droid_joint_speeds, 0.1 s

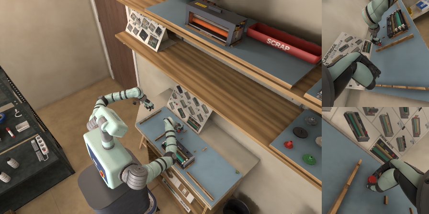R joints 65 8 -47 64 44 -100 101, 608 7 35, 0 0 -100, 97 -26 0, 11, tips 13 23 105, 13 56 105, 5 37 62. L joints 44 66 -26 103 111 -81 4, 505 258 150, 0 0 -100, -57 82 0, 0, tips 18 -37 68, 14 -40 105, 5 -36 63. Torso joints 247. Base. Camera -93 -685 1418, 40 53 -74, 78 -63 -3

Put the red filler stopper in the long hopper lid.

[0.00, 0.00, 0.00, 0.00, 0.00, 0.00, 0.00, 1.00, 0.000, 0.000, 0.000, 0.000, 0.000, 0.000, 0.000, 0.000, 0.000, 0.00, 0.00, 0.00, 0.00, 0.00, 0.00, 0.00, 1.00, 0.000, 0.000, 0.000, 0.000, 0.000, 0.000, 0.000, 0.000, 0.000, 0.000, 0.000, 0.000, 0.00]
